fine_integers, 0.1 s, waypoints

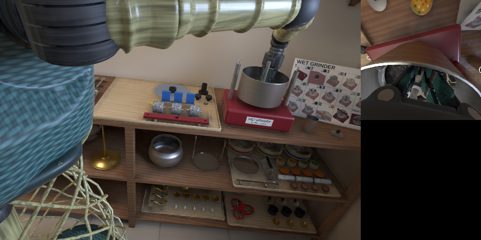R 977 -278 172, -12 -1 -99, 6 -100 0, 15. Base. Camera -118 -574 581, 69 49 -54, 63 -77 10
97699,-27838,17187,31276,922,-1819,1483,0,0,0

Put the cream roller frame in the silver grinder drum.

97637,-27834,16440,31336,783,-1760,31,0,1,-2
